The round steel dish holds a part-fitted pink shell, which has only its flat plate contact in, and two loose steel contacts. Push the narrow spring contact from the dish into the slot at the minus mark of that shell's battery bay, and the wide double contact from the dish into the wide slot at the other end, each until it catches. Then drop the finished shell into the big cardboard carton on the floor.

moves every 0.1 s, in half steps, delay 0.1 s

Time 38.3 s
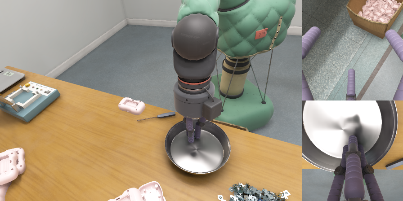C543 R514596317498599487400497492011e540517406 L675577371426562472455487589102e712485457

hold
R501496504500494500500
hold
hold
hold
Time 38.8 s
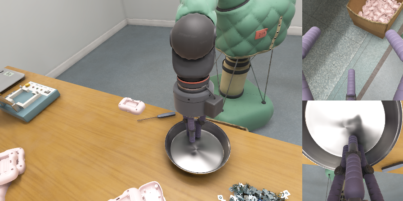C543 R514596317500599487402497481011e540516407 L675577371427562472455487589102e712485457

R504494505500508500500
R504496505499516498500
R505496507497520499500
R502496506497520499500
hold
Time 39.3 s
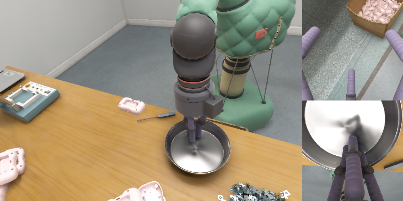C543 R514596317500599487401498488011e540515407 L675577371426562472455487589102e712485457

hold
R501496504500502500500
hold
hold
hold
hold
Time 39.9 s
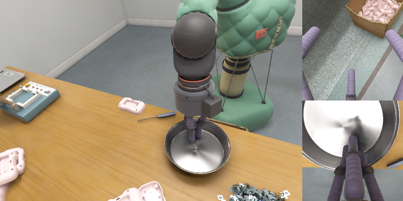C543 R514596317499599486400498494011e540514408 L675577371427562472455487589102e712485457

R502496506
hold
hold
hold
hold
R503496501500500500497
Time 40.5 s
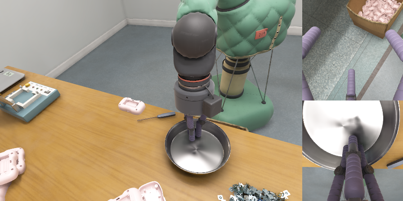C543 R514596318499599486400498494011e539513408 L675577371427562472455487589102e712485457

hold
hold
R501496504
hold
hold
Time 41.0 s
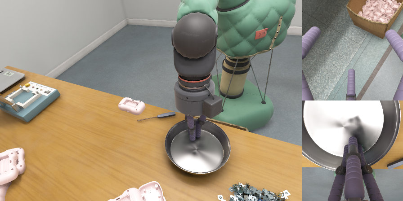C543 R515596317499599486400498494007e540514408 L675577371427562472455487589102e712485457

hold
hold
hold
hold
hold
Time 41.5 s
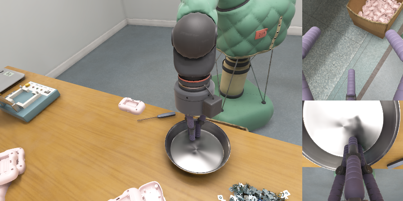C543 R514596318499599486400498494007e540514408 L675577371427562472455487589102e712485457

hold
hold
hold
R501496502
R502496499
R501496497
